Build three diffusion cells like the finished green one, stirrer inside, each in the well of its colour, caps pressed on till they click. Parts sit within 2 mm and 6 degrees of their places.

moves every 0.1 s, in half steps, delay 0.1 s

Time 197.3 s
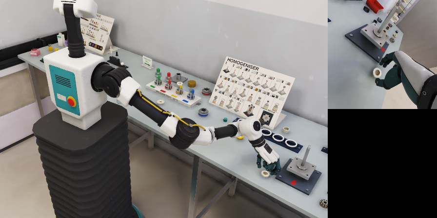C533 R627742502500600500582500443045t515517624i524576625m507577625r491541566l478539559e529682488

R496526501
hold
R496502501
hold
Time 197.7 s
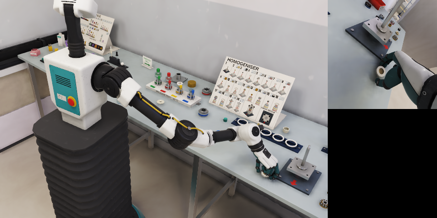C533 R627748502500600500582500443044t515517624i524576625m507577625r491541566l478539559e528686492

hold
Rt500505500i500495500m500495500
hold
Rm500495500
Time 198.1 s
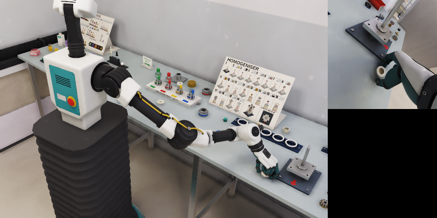C533 R627748502500600500582500443040t515519624i524573625m507574625r491541566l478539559e528687492

Rt500504500i500496500m500495500
Ri500496500m500495500
Rt500503500i500496500m500495500
Rt500499500i500495500m500501500
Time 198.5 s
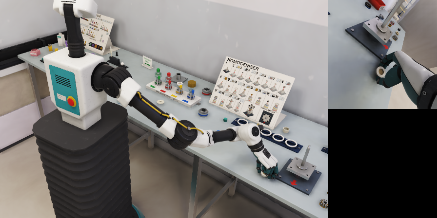C533 R626748502500600500582500443032t515522624i524569625m507569625r491541566l478539559e528686492

Rt500502500i499499500m500499500
R494494501t500503500r499500498l501500499
R491476508500498500500t500505499m500497499r499500497l501500498
R486458523500496500500i500498499
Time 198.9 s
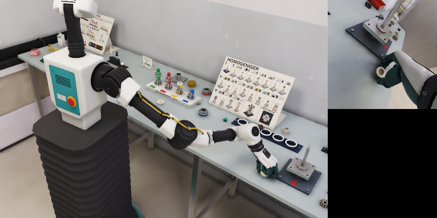C533 R626748503500600500582500443032t515522624i523568626m507569625r490541565l479539559e528686492

R473448555500490500500r500500498l500500498
R454454591500486500500
R442462617500482500500
R436468628500478500500
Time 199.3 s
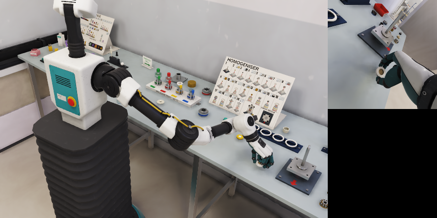C533 R620739517501600500587499450031t515523624i524568625m507569625r490540562l479540556e528682486

R437472632500474502500
R437474632500472502500
R439474632500472500500
R436474630500470500500
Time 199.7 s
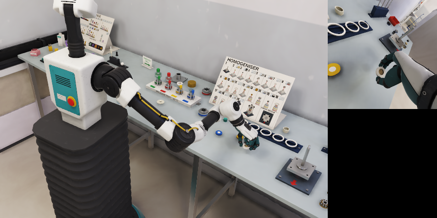C533 R609735539500600500593500464031t515523624i524568625m507569625r490540562l479540556e526689491

R438474630500468500500
R438474630500466500500
R438474630500466500500
R440474628500466500500
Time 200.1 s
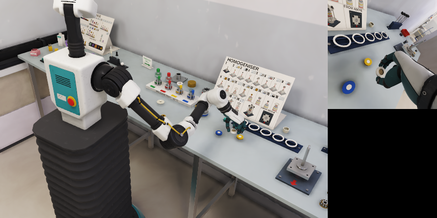C533 R597730566500600500599499486031t515523624i524568625m507569625r490540562l479540556e518704512

R440474626500466502500
R440474626500466500500
R440474626500466500500
R438474626502466500500
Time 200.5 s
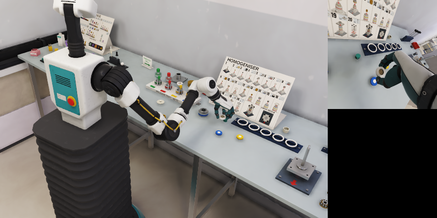C533 R586726590500600499600500508031t515523624i524568625m507569625r490540562l479540556e511710534

R438474626502466500500
R438474626502466500500
R438474626500468500500
R438474628500468500500
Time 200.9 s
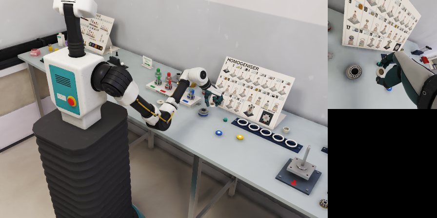C533 R575722614500600500595500530031t515523624i524568625m507569625r490540562l479540556e502708554

R438474628500470500500
R436472628502472500500
R436472628502474500500
R436474628502476500500
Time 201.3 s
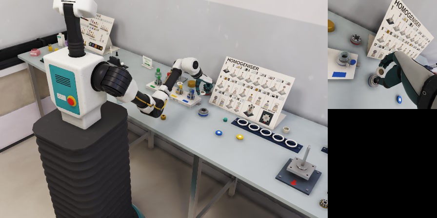C533 R565718635500600500589500546031t515523624i524568625m507569625r490540562l479540556e495703568

R441486621500480500500
R447500608500484500500
R460518578502490500500
R475528545502494500500
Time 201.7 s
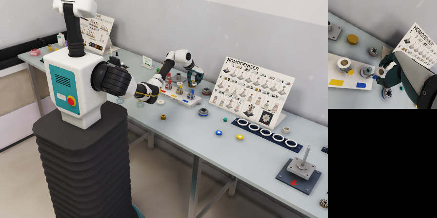C533 R554717658500600499582501557031t515523624i524568625m507569625r490540562l479540556e489692582

R488524516
R494510503
hold
hold
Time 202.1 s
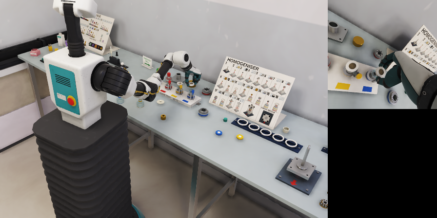C533 R553721662500600500581501558031t515523624i524568625m507569625r490540562l479540556e488690584

hold
hold
R500498498
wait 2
R498496498
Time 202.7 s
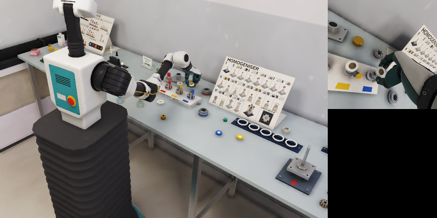C533 R553721662500600500582500558031t515523624i524568625m507569625r490540562l479540556e488690584

hold
Rt501504500i500499500m499498500r500501499
R498500500
R500508500
R500518500
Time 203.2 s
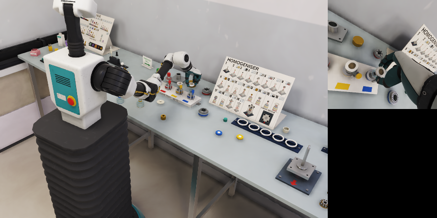C533 R553721662500600500582500558031t515523624i524568625m506569625r490541561l479540556e488690584

R500528500
R498530500
R498526498
R498516498
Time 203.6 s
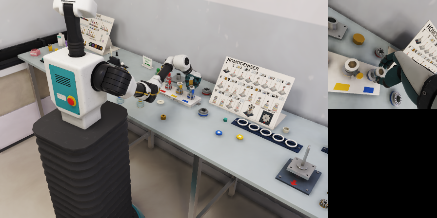C533 R553727662500600500582501558031t515523625i524568625m506569626r490541561l479540556e488691583

hold
hold
hold
Rt500502500i500499500m500499500
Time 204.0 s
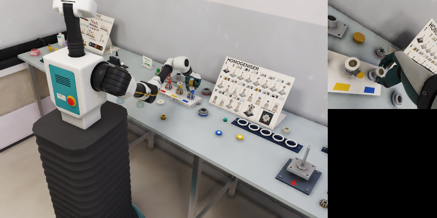C533 R553728662500600500582500558031t515523625i524568625m506569625r490541561l479540556e488691583

R496496501t500499500i500499500m500499500
Rt500498500i500502500m500502500
R496492499t500496500i500505500m500505500
R497474496t500494500i500508500m500508500r500500501l500500501
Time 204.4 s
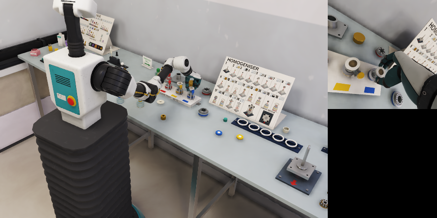C533 R553728662500600500582501558035t515520625i524570625m506571626r490541561l479540556e488691583

R502456488t500496500r500500502l500500502
R515448457r500499503
R529460418r500499503l500500502
R541480384t500501500r500500502
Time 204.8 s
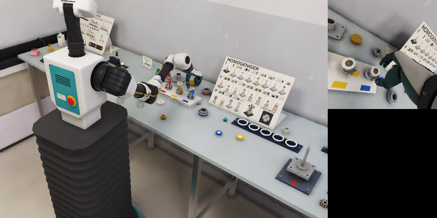C533 R556721655500600500582500558045t515517625i524576625m506577626r490540564l478539558e489694579

R547498367
R548510362m500499500r500500501l501500501
R548512360
R548512362
